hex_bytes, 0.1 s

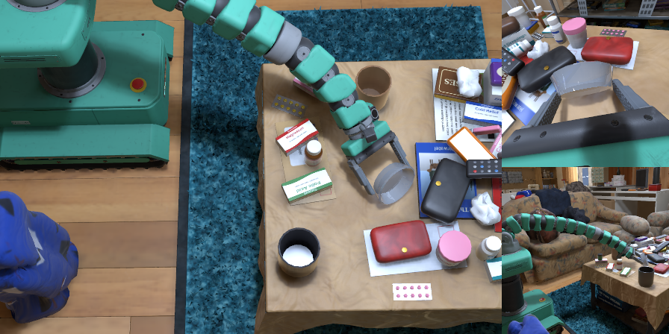R 268 1586 633, 50 55 -67, -80 0 -60, 96. Camera 1633, -3 92 38, 100 3 0

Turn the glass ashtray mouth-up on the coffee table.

7C78037DD8067DB806261
